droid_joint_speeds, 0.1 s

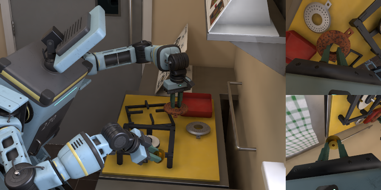R joints 103 48 -60 101 -92 60 -158, 608 -146 168, 44 63 -64, -55 75 37, 27. L joints 123 50 -81 94 -86 103 1, 538 300 128, -1 1 -100, -69 -72 0, 22. Torso joints 387. Base. Camera 1033 -1342 1057, -33 83 -46, 93 37 1

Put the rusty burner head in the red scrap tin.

[0.00, 0.00, 0.00, 0.00, 0.00, 0.00, 0.00, 1.00, -0.08, 0.26, 0.02, -0.35, -0.15, -0.02, -0.63, 0.69, 0.000, 0.000, 0.000, 0.00]
